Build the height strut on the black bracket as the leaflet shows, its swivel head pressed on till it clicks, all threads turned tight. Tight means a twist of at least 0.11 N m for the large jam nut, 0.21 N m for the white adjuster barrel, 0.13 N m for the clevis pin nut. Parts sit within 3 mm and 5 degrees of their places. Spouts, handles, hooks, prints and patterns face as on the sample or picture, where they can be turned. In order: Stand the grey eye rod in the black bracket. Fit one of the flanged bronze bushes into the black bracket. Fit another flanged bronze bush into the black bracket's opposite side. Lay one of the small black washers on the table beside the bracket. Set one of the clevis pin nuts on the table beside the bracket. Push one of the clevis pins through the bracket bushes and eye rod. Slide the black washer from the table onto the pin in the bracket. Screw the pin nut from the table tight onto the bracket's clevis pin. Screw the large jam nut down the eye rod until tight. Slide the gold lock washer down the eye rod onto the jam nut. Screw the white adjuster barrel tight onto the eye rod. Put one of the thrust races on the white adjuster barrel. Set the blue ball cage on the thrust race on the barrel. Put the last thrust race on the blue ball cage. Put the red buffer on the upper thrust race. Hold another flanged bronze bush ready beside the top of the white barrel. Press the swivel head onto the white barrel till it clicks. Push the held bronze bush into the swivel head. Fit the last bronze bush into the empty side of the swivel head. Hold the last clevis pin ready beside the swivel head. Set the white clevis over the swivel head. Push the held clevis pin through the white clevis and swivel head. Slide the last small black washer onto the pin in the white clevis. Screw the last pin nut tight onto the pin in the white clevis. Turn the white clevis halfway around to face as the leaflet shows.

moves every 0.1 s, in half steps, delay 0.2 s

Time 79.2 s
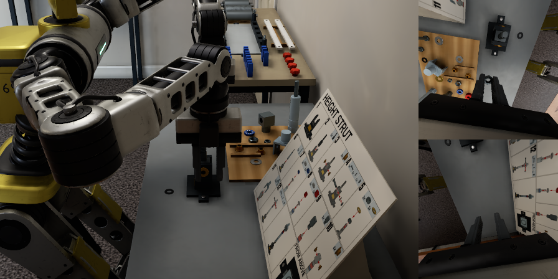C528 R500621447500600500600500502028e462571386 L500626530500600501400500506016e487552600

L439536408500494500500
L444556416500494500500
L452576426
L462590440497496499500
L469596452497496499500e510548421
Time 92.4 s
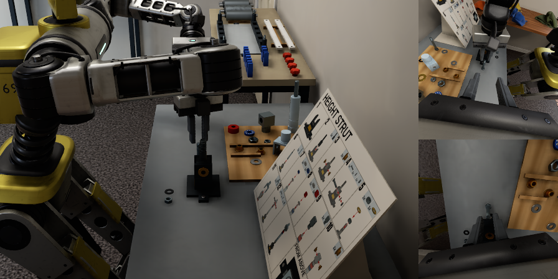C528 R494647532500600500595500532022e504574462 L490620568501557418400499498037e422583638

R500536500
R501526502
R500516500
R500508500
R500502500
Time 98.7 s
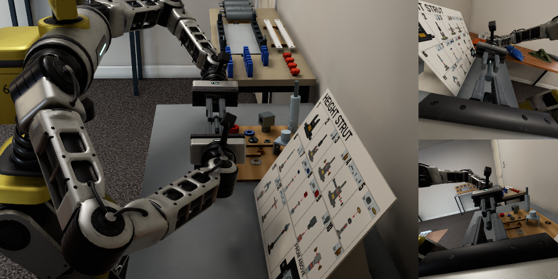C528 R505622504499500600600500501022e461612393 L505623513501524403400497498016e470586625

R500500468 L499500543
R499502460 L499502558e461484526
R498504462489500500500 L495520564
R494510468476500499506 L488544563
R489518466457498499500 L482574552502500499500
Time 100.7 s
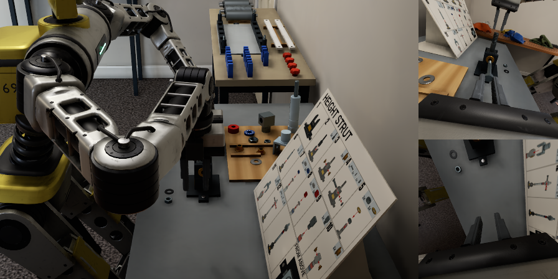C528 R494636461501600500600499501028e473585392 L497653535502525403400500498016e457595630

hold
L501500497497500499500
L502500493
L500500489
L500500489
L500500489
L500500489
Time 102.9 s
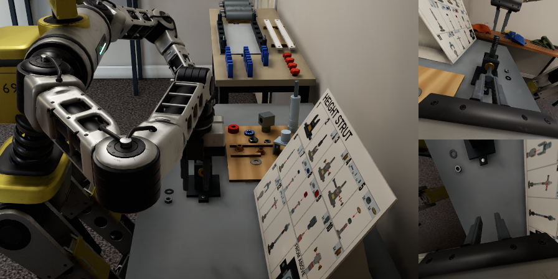C528 R494636461500600500600500501028e474585393 L497653525502523403400500498016e462599627

L500500489
L500500489
L500500489
L500500489
L500500489
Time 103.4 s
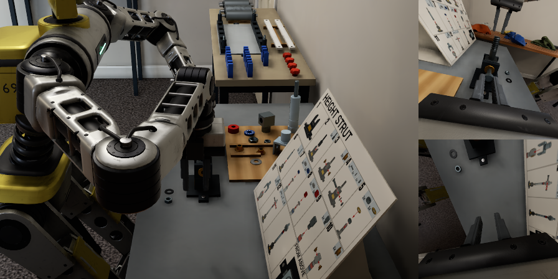C528 R494636461500600500600500501028e474585393 L497653522502523403400500498016e463600626

L500500489
L500500489
L500500489
L500500489
L500500489
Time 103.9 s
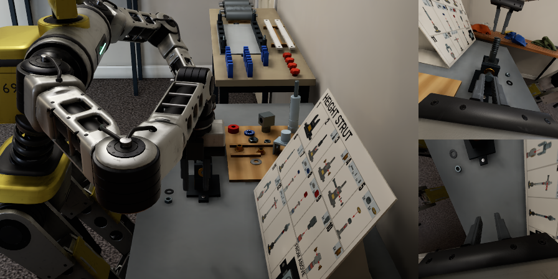C528 R494636461500600500600500501028e474585393 L497653519502523403400500498016e465601624

L500500489
L500500494e509498495
L500500496
hold
hold
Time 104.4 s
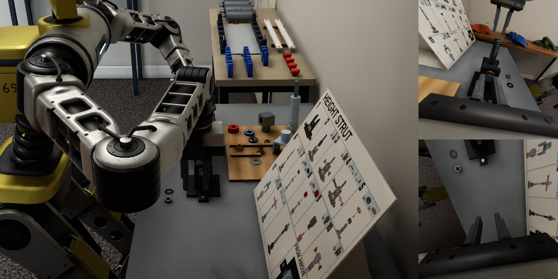C528 R494636462500600500600500501028e474585393 L497653516502523403400500498016e466601623

R497504508
R491510521500500500506
R482518541e534508528
R476524561e551512544
R467532581e567526568
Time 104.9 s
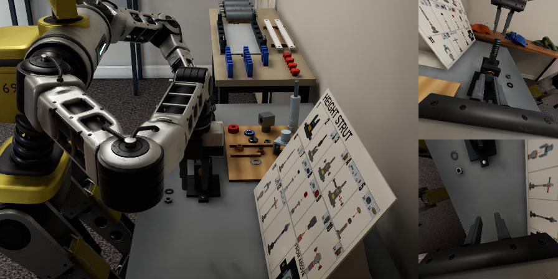C528 R493637464500600500600500501034e475586394 L497653516502523403400500498016e466601623

R461536594e573536590
R459538599e569538600
R461540599
R465536586
R471530569
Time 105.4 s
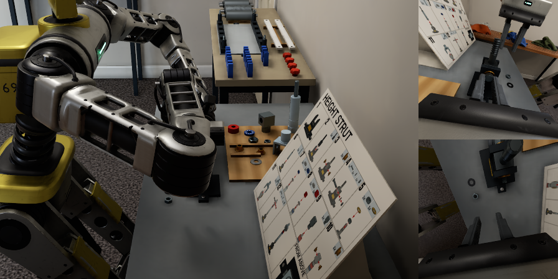C528 R484646486500600499600500501034e493593415 L497653516502523403400500498016e466601623

R481522546
R489518528
R496518512
R499518503
R499510498
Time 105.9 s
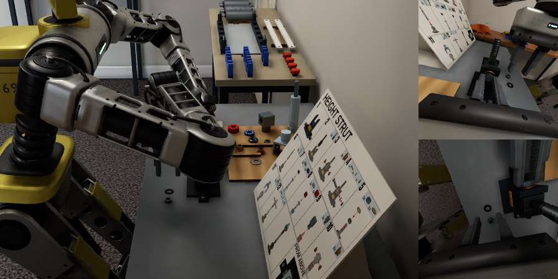C528 R477653503500600499600500501034e499601435 L497653516502523403400500498016e466601623

hold
hold
hold
hold
R502508499500500500493
R503516501
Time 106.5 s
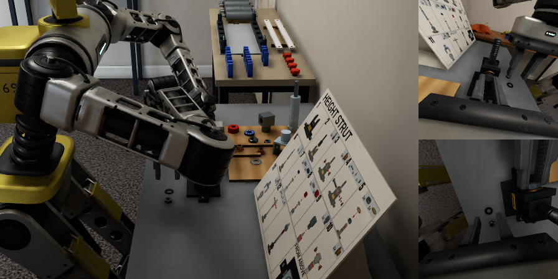C528 R476656504500600500600500501034e499602435 L497653516502523403400500498016e466601623

R503528501
R500536500
R500534500
R500528500
R500520500
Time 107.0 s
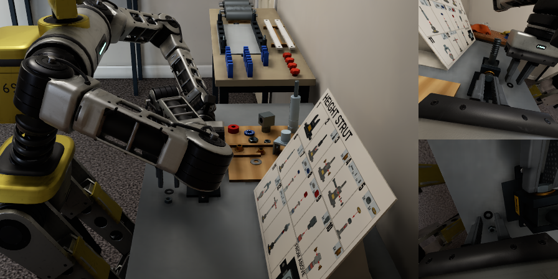C528 R477662504500600499600500501027e498605435 L497653516502523403400500498016e466601623

R500512500
hold
R500504500
hold
hold
R500502500500500500473
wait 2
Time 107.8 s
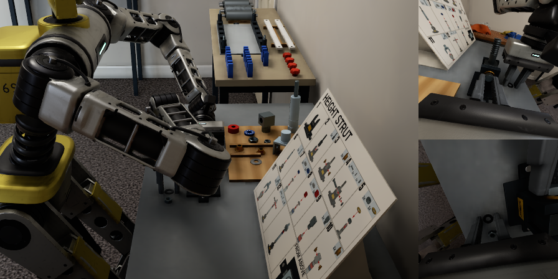C528 R477666504500600500600500501027e497607435 L497653516502523403400500498016e466601623

hold
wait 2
R502490499
R501474497
R499448498
R500424500
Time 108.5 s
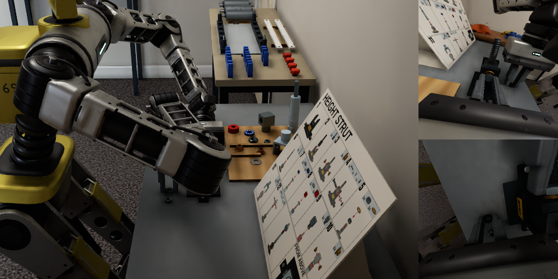C528 R477664504500600500600500501019e497607435 L497653516502523403400500498016e466601623

R500402500502500499500
R502388499504500500500
R506386498513498501500
R511394496524500501500
R518416495539500500500
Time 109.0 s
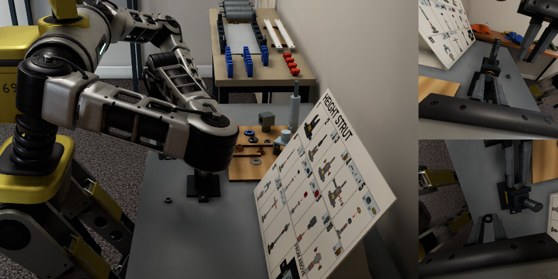C528 R477639504500600503600500501019e501596435 L497653516502523403400500498016e466601623

R524438495554500501500
R531456492572500502500
R537468490582498503500
R536482488584498502500
R535492486582500501500
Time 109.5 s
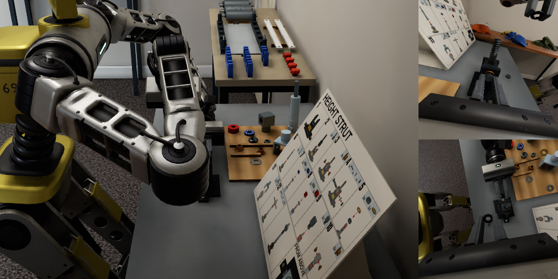C528 R483620502499586551600501502019e489594410 L497653516502523403400500498016e466601623

R535508484573502500500
R533528485560502500500
R529548487553502499500
R525576486547502499500
R518598486540500499500
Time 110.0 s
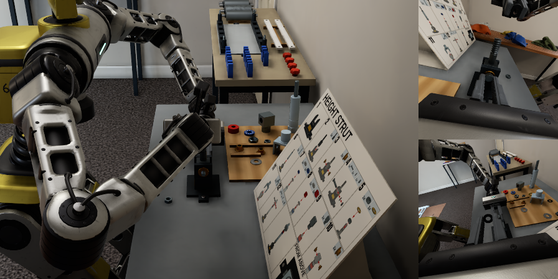C528 R492622499497535593600501502019e455604387 L497653516502523403400500498016e466601623

R513600491532500499500
R509590495525500499500e476568544
R506570498517500500500
R504548500510500498500
R503524507504500499500
